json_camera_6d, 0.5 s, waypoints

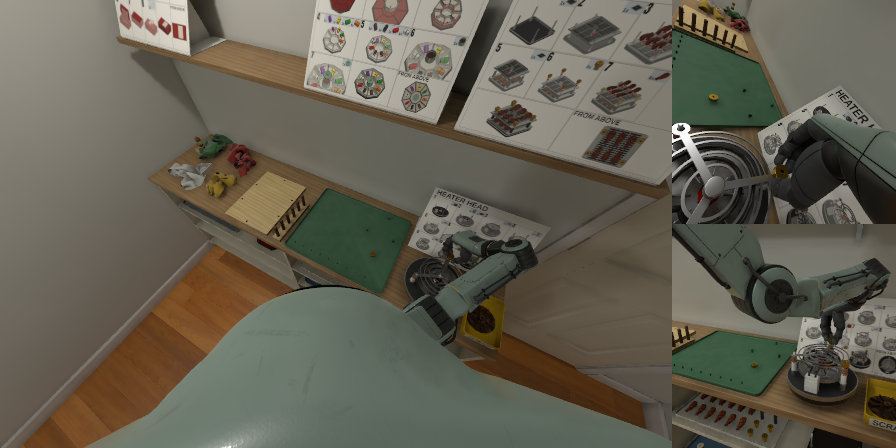R 454 124 879, -1 57 83, -30 -79 54, 17, tips 19 37 148, 31 74 150, 8 73 149, -14 49 77. Base. Camera 1807, 0 -56 -83
{"arm": {"position": [0.454, 0.124, 0.879], "rotation": [-0.955, 0.242, -0.173, -0.297, -0.789, 0.538], "gripper": 0.017, "thumb": [0.019, 0.037, 0.148], "index": [0.031, 0.074, 0.150], "middle": [0.008, 0.073, 0.149], "ring": [-0.014, 0.049, 0.077]}, "base": [0.000, 0.000, 0.000]}

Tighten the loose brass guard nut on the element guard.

{"arm": {"position": [0.454, 0.123, 0.880], "rotation": [-0.913, -0.337, 0.232, 0.409, -0.758, 0.508], "gripper": 0.002, "thumb": [0.021, 0.049, 0.145], "index": [0.030, 0.066, 0.148], "middle": [0.008, 0.067, 0.147], "ring": [-0.014, 0.049, 0.072]}, "base": [0.000, 0.000, 0.000]}
